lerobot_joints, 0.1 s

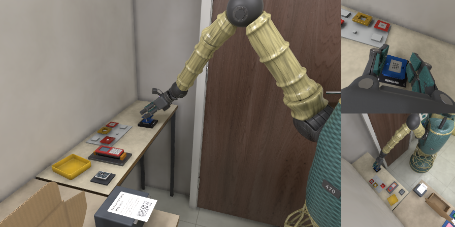R joints 145 9 -46 115 -47 30 -130, 666 -715 78, 66 -41 -63, -52 -86 1, 55. Torso joints 434. Base. Camera 825 397 548, -23 -89 -39, -97 25 1
{"j1.pos": 144.5, "j2.pos": 8.7, "j3.pos": -46.1, "j4.pos": 115.3, "j5.pos": -46.7, "j6.pos": 29.7, "j7.pos": -129.6, "grip.pos": 49, "t1.pos": 434.2, "forward.pos": 0.0, "left.pos": 0.0, "turn_left.pos": 0.0}

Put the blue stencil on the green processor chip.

{"j1.pos": 143.9, "j2.pos": 8.7, "j3.pos": -46.3, "j4.pos": 115.3, "j5.pos": -46.2, "j6.pos": 30.3, "j7.pos": -129.9, "grip.pos": 44, "t1.pos": 434.7, "forward.pos": -0.1, "left.pos": 0.0, "turn_left.pos": 0.0}
